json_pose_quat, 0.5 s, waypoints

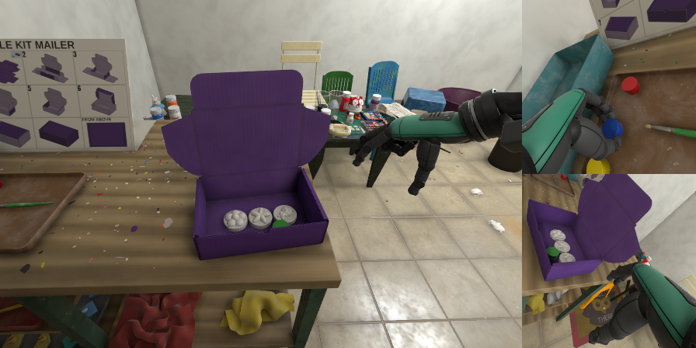R 534 -240 928, 8 12 -99, 67 73 14, 88, tips 15 -5 124, 24 98 126, 6 98 125, -10 40 66, -22 39 60. L 555 631 832, 0 0 -100, -73 -68 0, 28, tips 15 -25 124, 24 -67 126, 6 -69 125, -10 -40 61, -21 -39 55. Base. Head -2 26. Camera 198 -2 1205, 77 -3 -64, -3 -100 1
{"right": {"position": [0.534, -0.240, 0.928], "rotation": [0.018, 0.361, 0.930, 0.071], "gripper": 0.088, "thumb": [0.015, -0.005, 0.124], "index": [0.024, 0.098, 0.126], "middle": [0.006, 0.098, 0.125], "ring": [-0.010, 0.040, 0.066], "little": [-0.022, 0.039, 0.060]}, "left": {"position": [0.555, 0.631, 0.832], "rotation": [0.001, -0.916, 0.401, -0.001], "gripper": 0.028, "thumb": [0.015, -0.025, 0.124], "index": [0.024, -0.067, 0.126], "middle": [0.006, -0.069, 0.125], "ring": [-0.010, -0.040, 0.061], "little": [-0.021, -0.039, 0.055]}, "base": [0.000, 0.000, 0.000], "head": [-0.028, 0.449]}

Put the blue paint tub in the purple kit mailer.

{"right": {"position": [0.534, -0.241, 0.928], "thumb": [0.015, -0.005, 0.125], "ring": [-0.010, 0.040, 0.065], "little": [-0.021, 0.039, 0.059]}, "left": {"position": [0.547, 0.564, 0.886], "rotation": [0.002, -0.863, 0.504, -0.001], "gripper": 0.013, "thumb": [0.015, -0.032, 0.123], "index": [0.023, -0.064, 0.125], "middle": [0.006, -0.065, 0.124], "ring": [-0.010, -0.041, 0.059], "little": [-0.021, -0.040, 0.054]}}
